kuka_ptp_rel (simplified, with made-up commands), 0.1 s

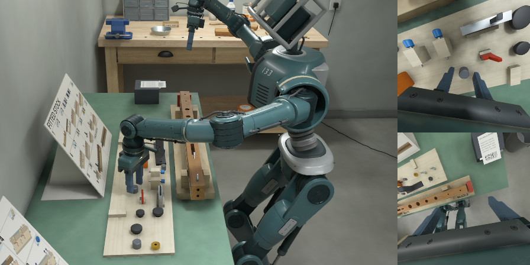R joints 119 78 -79 111 -69 113 -134, 352 -362 1165, 15 11 -98, -10 -99 -13, 110. L joints 93 38 -105 73 -84 78 4, 563 260 896, 1 0 -100, 49 87 0, 44. Torso joints 380. Base. Camera 489 1491 1733, -9 -88 -47, -100 8 3

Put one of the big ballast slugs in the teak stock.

L: PTP_REL {A1 -0.01, A2 0.11, A3 -0.01, A4 0.12, A5 -0.03, A6 -0.03, A7 0.01}
